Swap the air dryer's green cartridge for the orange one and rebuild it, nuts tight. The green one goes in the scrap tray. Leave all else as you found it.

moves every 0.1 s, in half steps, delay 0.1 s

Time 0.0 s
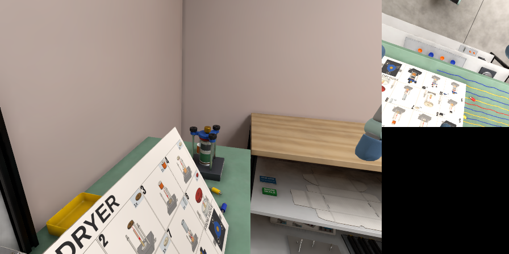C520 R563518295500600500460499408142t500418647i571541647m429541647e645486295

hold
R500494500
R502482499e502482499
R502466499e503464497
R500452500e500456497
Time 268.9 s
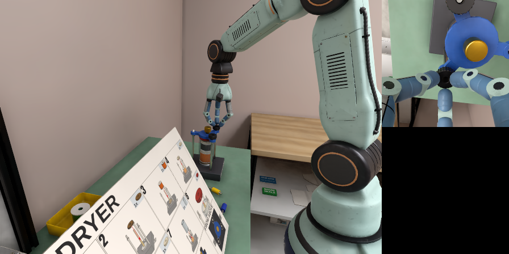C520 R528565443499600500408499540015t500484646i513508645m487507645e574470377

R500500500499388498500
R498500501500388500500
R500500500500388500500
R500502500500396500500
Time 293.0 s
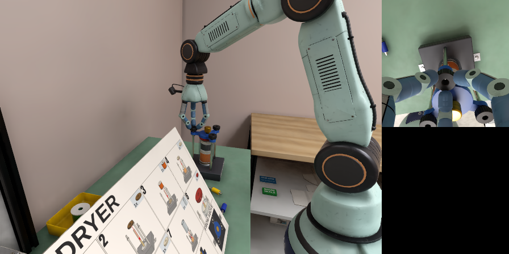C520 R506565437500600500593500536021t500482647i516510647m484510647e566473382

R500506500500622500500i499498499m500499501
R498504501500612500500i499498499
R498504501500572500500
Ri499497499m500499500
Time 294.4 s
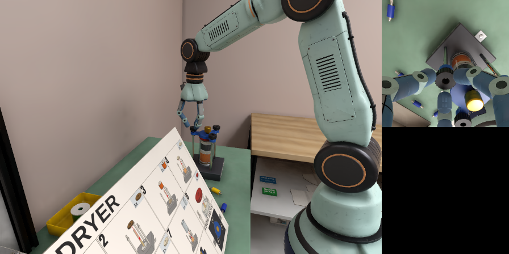C520 R506565437500600500598500517026t500479647i518510647m482510647e566473382

R500500500500380500500
R500500500500382500500
R501500502498382501500
R501500502498380501500
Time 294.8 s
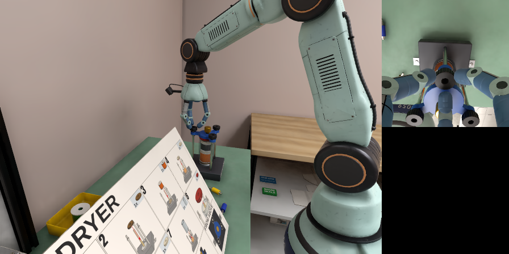C520 R506565437500600500557500582026t500479647i518510647m482510647e566473382

R500500500500382500500
R499500498500384500500
R500500500500384500500
R501500502500382500500
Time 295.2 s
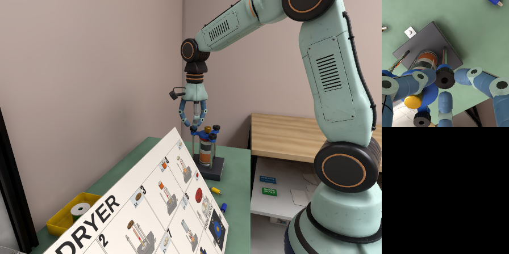C520 R506565437500600500461500592026t500479647i518510647m482510647e566473382

R500500500500380500500
R500500500500382500500
R500500500499382498500t500501500i499499500
R500500500499382498500t500506498i492495497m507496497
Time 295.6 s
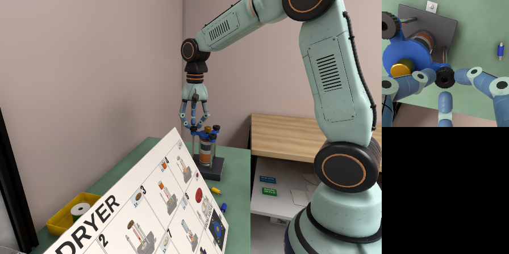C520 R506565437499600500404499528026t500479647i518510647m482510647e566473382

R500500500500382500500t500501500i499499500m501499500
R500500500500380500500t500508497i490494495m510494495
R500500500500380500500t500507497i491495495m509495496
R500500500500380500500t500499501i502501501m498501502
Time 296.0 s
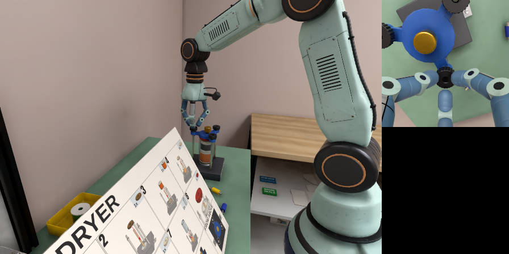C520 R506565437500600500412500452016t500483646i514508646m487508645e566473382

R500500500500382500500
R500500500500380500500
R500500500500382500500m497502501
R500502500500382500500
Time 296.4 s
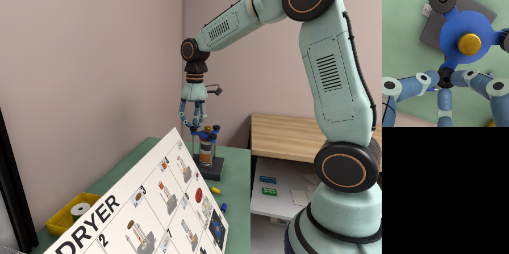C520 R506564437500600500494500400018t500483646i515509646m486508646e566473382

R500502500500390500500
R500506500500432500500
R500510500500484500500
R500508500500546500500
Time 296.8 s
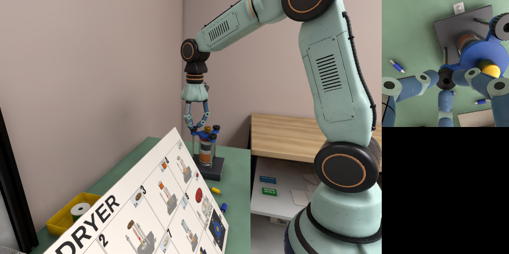C520 R506565437500600500554500416020t500482647i515509646m485508646e566473382

R500508500500594500500
R500508500500616500500
R500506500500620500500m499500501
R500506500500622500500
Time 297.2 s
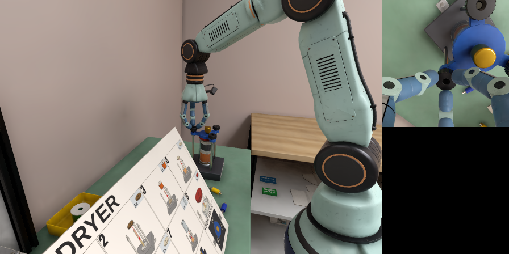C520 R506565437499600500501500400020t500482647i516508646m485509646e566473382

R500508500499624498500i499502501
R500506500499622498500m498500501
R498506501500620500500i499503501
R498508501500622500500
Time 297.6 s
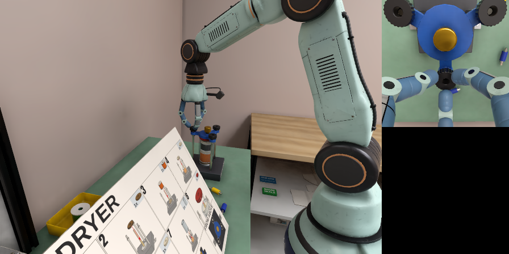C520 R506565437500600500422500437020t500482647i516508646m485509646e566473382

R500506500500622500500
R498506501500622500500m498501502
R498506501500622500500i499504501
R498506501500620500500
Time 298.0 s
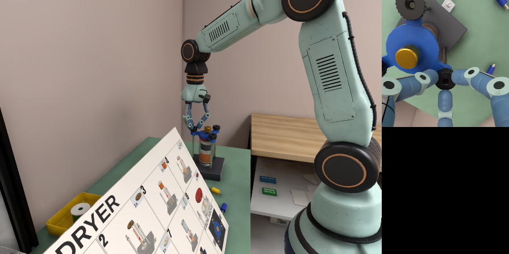C520 R506565437499600500402500521020t500482647i516508646m485509646e566473382

R498506501500620500500
R498506501500622500500
R500506500500622500500m500500499
R500506500500622500500i500503501
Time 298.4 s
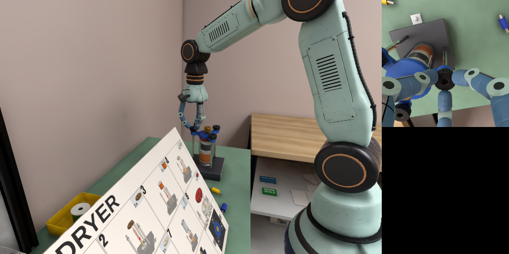C520 R506566437499600500455500589021t500481647i515509647m483509648e566473382

R498506501500622500500m501500499
R499506503500620500500
R501504502500620500500m502500500
R500504500499620498500t500501499
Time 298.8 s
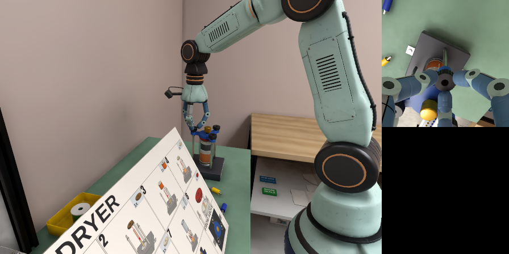C520 R506566437499600500551500586022t500482647i515510647m483510647e566473382

R500506500499620498500i500501500m503499499
R501506502500622500500
R501504502502622499500t500501500i499500500
R500504500502622499500i500499500
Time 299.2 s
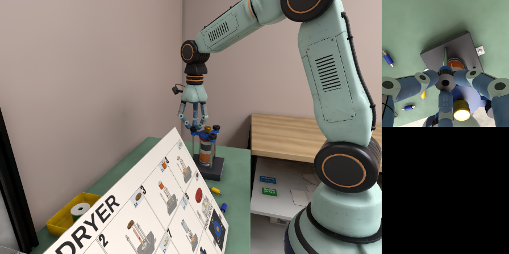C520 R506566437499600500599501514022t500482646i516511647m483510647e566473382

R498504501500614500500m503498499
R500504500500572500500
hold
R500504500500506500500i498499500m503497499
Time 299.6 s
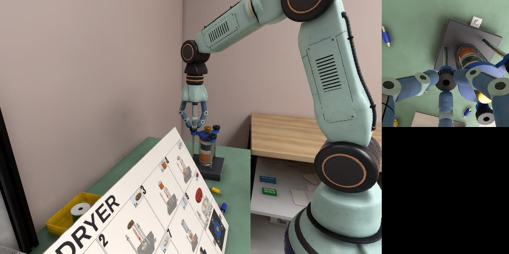C520 R506566437500600500588500453022t500482646i517510647m484510647e566473382

Rt500501500i498499499
Rt500498501i500500499m501498499
R501498502m500498499
R499494503500494500500t500497501
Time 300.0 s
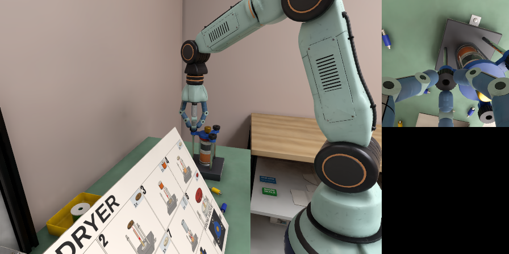C520 R506566437499600500587500451022t500482647i517510647m484510647e566473382

R498494501500452500500t500498500i501500500
R500498500500406500500m499500499
R500500500500386500500m499501500
R500500500500384500500m499502501
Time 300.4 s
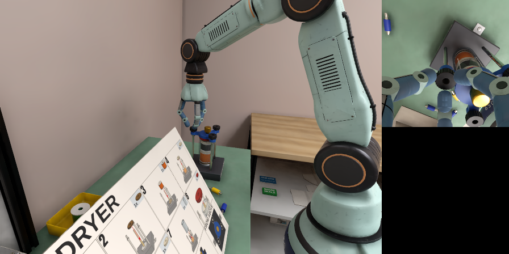C520 R506565437500600500600500496024t500479647i518510646m484509646e566473382

R500500500500382500500
R500500500500382500500
R500500500500380500500
R500500500500382500500
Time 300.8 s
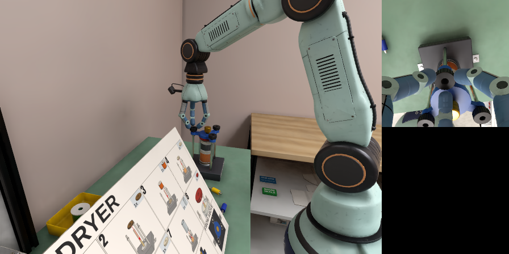C520 R506565437500600500566500575025t500479647i518510646m483510647e566473382

R500500500499382498500
R500500500499382498500
R500500500498380501500
R500500500498382501500
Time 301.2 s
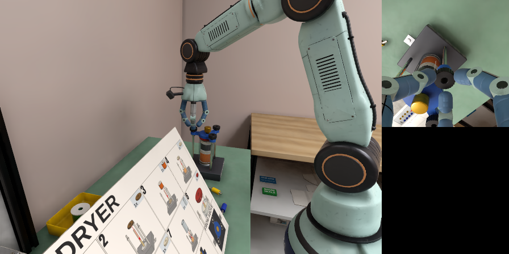C520 R506565437500600500482500598025t500479647i518510646m483510647e566473382

R500500500500384500500
R500500500500382500500
R500500500500382500500
R500500500500380500500t500501500m501499500
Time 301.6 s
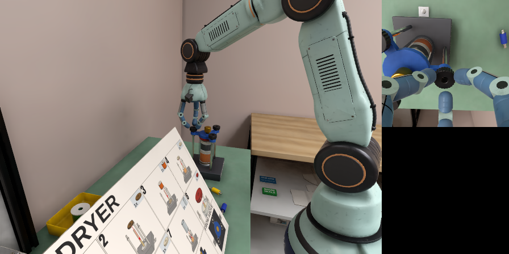C520 R506565437499600500419500558025t500479647i518510646m483510647e566473382

R500500500500380500500t500506498i493496497m507495497
R500500500500380500500t500503500i498499500m502499500
R500500500500382500500t500507497i491495496m509495496
R500500500500382500500t500499500i501501501m498501501
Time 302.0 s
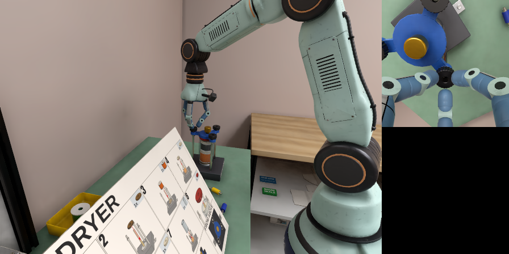C520 R506565437499600500404499472017t500483646i514508645m486508645e566473382

R500500500500382500500t500498501
R500500500500382500500
R500500500500384500500i502501501
R500500500500382500500
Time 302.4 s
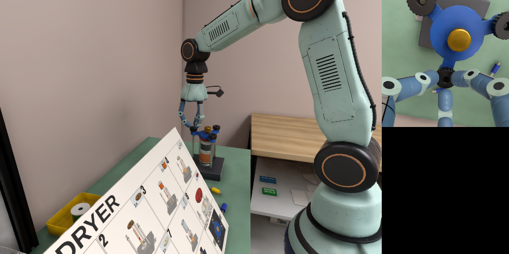C520 R506565437499600500472499404019t500482647i514509646m485508646e566473382

R500500500500382500500
R500502500500388500500
R500506500500430500500
R500510500500484500500
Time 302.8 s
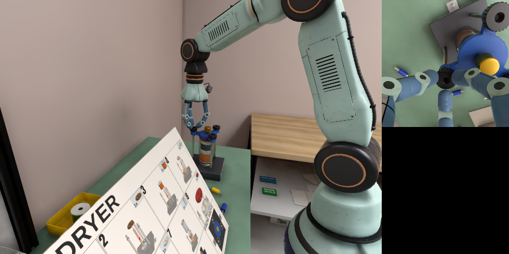C520 R506565437500600499546500411020t500482647i515509646m485509646e566473382

R500510500500546500500
R500508500500594500500
R500508500500616500500m499501501
R500508500502622499500i500502501
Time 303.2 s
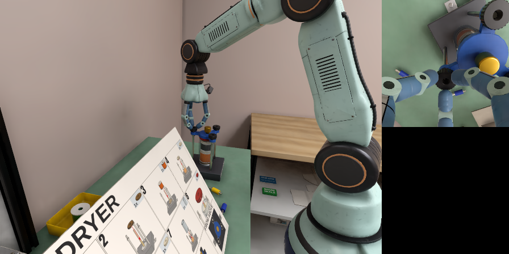C520 R506565437499600500512500401019t500482647i516508646m485509646e566473382

R500508500502622499500i500502502
R500508500500622500500
R500508500500622500500i500503502
R498508501500622500500m498501502
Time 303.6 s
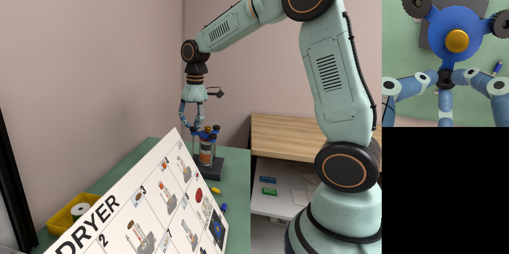C520 R506565437499600500430500429019t500482647i515507646m485509646e566473382

R498508501500620500500i501504502
R498508501500620500500
R498508501500622500500t500501500i501505502
R498508501500622500500
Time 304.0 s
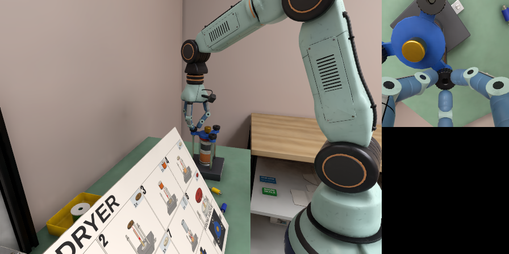C520 R506566437499600500401499510020t500482647i515507646m483510648e566473382

R499508503500620500500t500501499i501506502m500500499
R499508503499622498500
R499508503499622498500i502507502m501499499
R499508503502622499500
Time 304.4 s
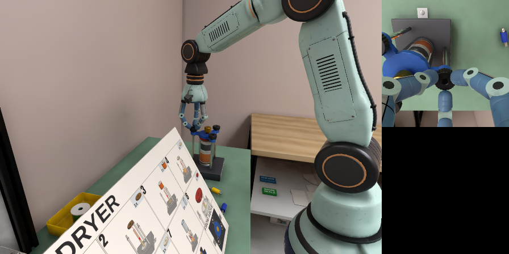C520 R506566437500600499445500584020t500482646i514507646m483510647e566473382

R501508502502622499500
R500506500500622500500t500502500m502500500
R500504500500620500500i500499500m501499500
R498504501500622500500i499496499
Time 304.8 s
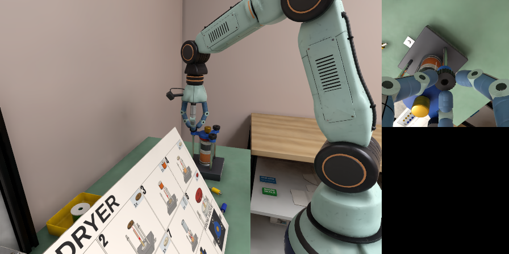C520 R506566437500600500520500598023t500482646i516514648m484510647e566473382

R498506501500620500500i499496499
R498506501502622499500i499497499m501497499
R498504501502622499500i499497499
R499504503500622500500
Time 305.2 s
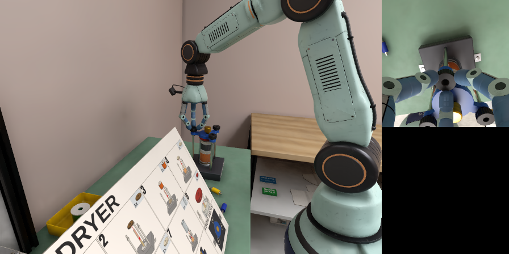C520 R506566437500600500594500535022t500482646i516511647m484511647e566473382

R501504502500622500500i499497499m501496499
R500506500502612499500i498497499
R498506501502570499500t500501500i498497499m502496499
R498504501500528500500
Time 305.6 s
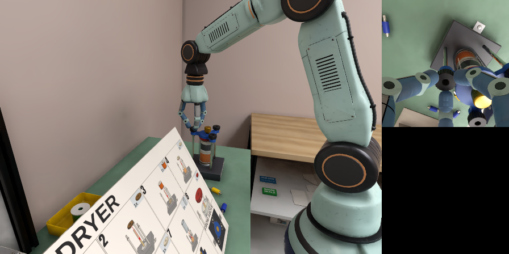C520 R506566437500600500592500462022t500482647i517510647m484510647e566473382

Ri498496498
Ri497496498m502496499
R501504502t500498500i499497498m499497499
R501498502t500497500i500498498
R498494501500494500500t500497500
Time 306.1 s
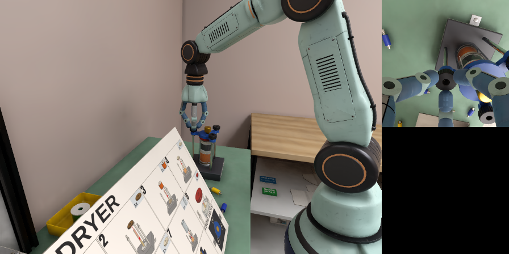C520 R506566437499600500587500451022t500482647i517510647m484510647e566473382

R498494501500452500500m499499500
R500498500500408500500i501502501m499502500
R500500500500386500500m499503501
R500500500500382500500
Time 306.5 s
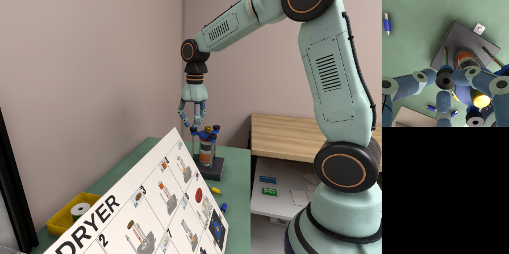C520 R506565437499600500599501485023t500479647i517508645m483508646e566473382

R500500500500382500500i501501501
R500500500500382500500
R500500500500380500500
R500500500500380500500
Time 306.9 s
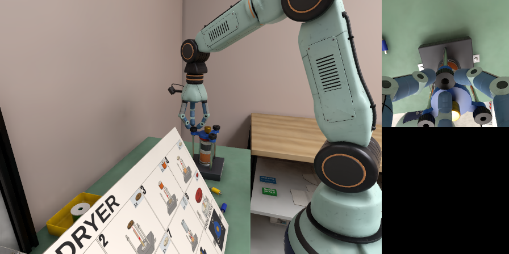C520 R506565437500600500566500575026t500479647i518510647m482510647e566473382

R500500500500382500500
R500500500499382498500
R500500500499382498500
R500500500498382501500
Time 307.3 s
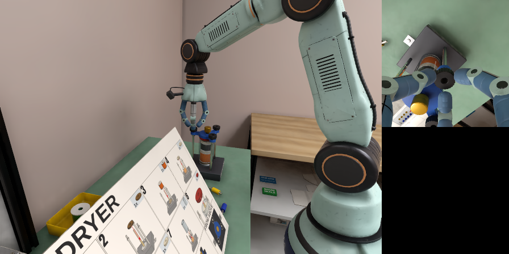C520 R506565437500600500482500598026t500479647i518510647m482510647e566473382

R500500500498382501500
R501500502500384500500
R500500500500382500500
R500500500500382500500t500501500i499500500m501500500
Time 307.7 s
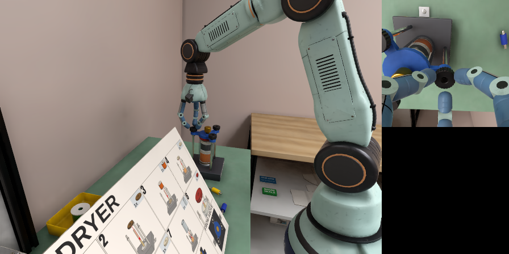C520 R506565437500600500413500549026t500479647i518510647m482510647e566473382

R500500500500382500500t500505498i494497497m507497497
R500500500500382500500t500503500i498499500m502499500
R500500500500382500500t500505498i493496497m507496497
R500500500500382500500t500498501i502501501m498501501
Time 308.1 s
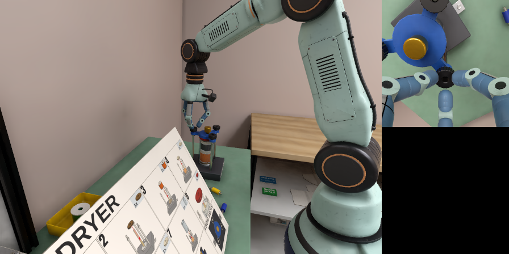C520 R506565437499600500408499462018t500483646i515509646m486508646e566473382

R500500500500382500500t500499501i501501501m498501501
R500500500500382500500
R500500500500380500500
R500500500500382500500
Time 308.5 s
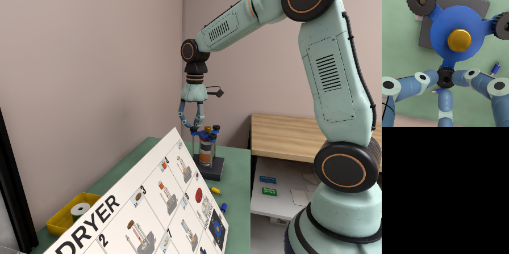C520 R506565437500600500472500404020t500482647i515509646m485509646e566473382

R500500500500382500500
R500502500500388500500
R500506500500430500500
R500510500500484500500
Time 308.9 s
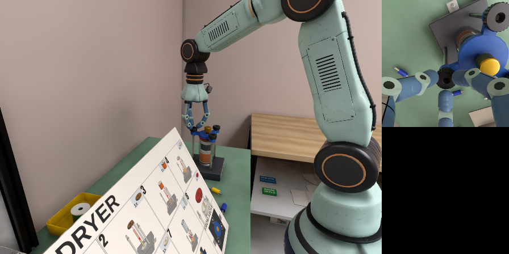C520 R506565437500600500551500414020t500482647i515509646m485509646e566473382

R500508500500542500500
R500508500500588500500i501500501
R500508500500608500500
R500508500500614500500
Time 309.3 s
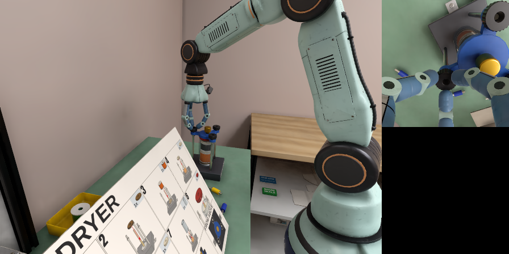C520 R506566437500600500525500403020t500482647i515508646m485510646e566473382

R498508501500614500500
R498506501500614500500i501502502m499499501
R498506501500614500500i501503502
R498508501500612500500
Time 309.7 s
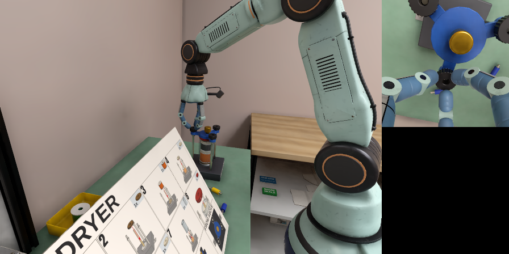C520 R506566437500600500437500423020t500482647i516507646m485509647e566473382

R500508500500614500500i500504502
R500508500500614500500
R498506501500614500500
R498508501500612500500i500505502
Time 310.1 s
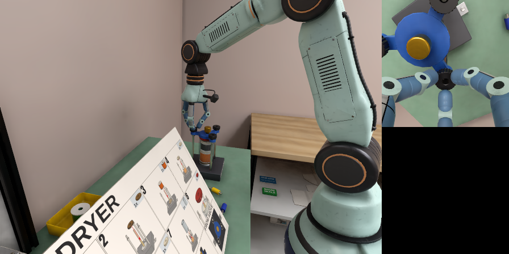C520 R506566437499600500400499495020t500482647i515507646m484509647e566473382

R498508501500614500500
R498506501499606498500t500495500i506509502m495503500
R498502501499566498500t500492500i509511502m492505500
R500496500500526500500t500491499i508508500m491504499
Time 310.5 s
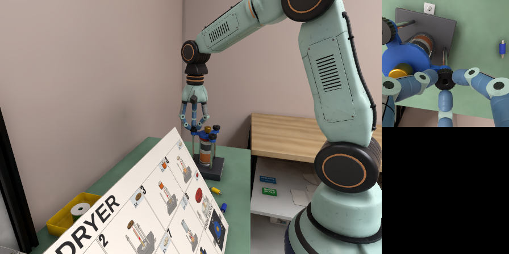C520 R506566437500600499424500565027t500479647i518513648m482510647e566473382

R502498499t500496500i503500499m496502500
R502504499500502500500t500499500i500496499m500501500
R498510501t500502500m502500500
R498514501t500505500i495495499m505498500
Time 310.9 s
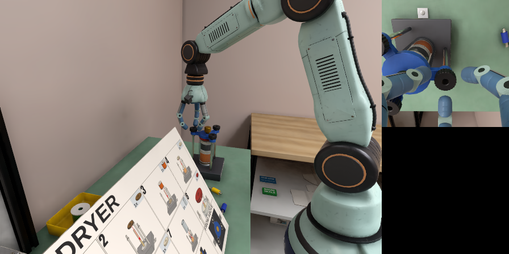C520 R506567437500600499428500570038t500473647i523514647m477514647e566473382

R500510500i494496499m504497500
Rt500505500m504497500
Rt500505500i496498500m504497500
Rt500504499i495497498m505497498
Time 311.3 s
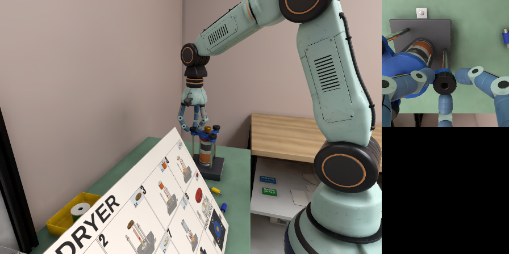C520 R506568437500600499428500570028t500478647i518510646m481511647e565474383

Rt500508496i489494494m511494494
R500502500500504500500t500512494i485491492m515492492
R500500500502524499500
R500498500502546499500m514492493
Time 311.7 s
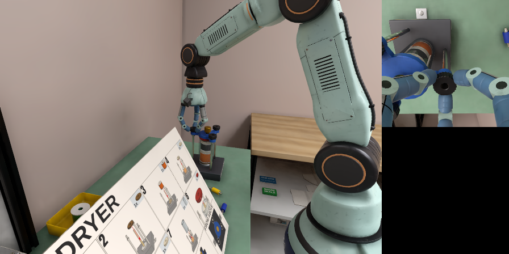C520 R506568437500600500434500575022t500480646i516509646m484510646e565474382

R500500500500556500500i485492492m514491492
R500500500500558500500t500512495i484493492
R500498500500558500500i483494491m513489492
R500498500500558500500t500512494i482494491
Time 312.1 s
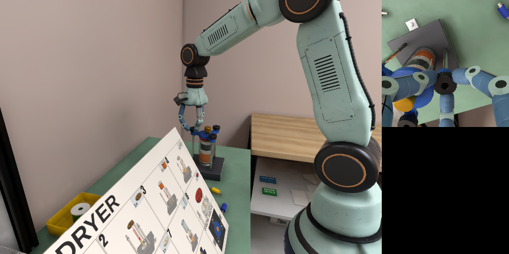C520 R506568437500600500466500594022t500481646i517507646m485511645e565474383

R498500501500558500500t500514493i480493489m514487490
R498500501500558500500t500515492i478493488m515485489
R498498501501558502500
R498498501503556501500i478495489m514484490
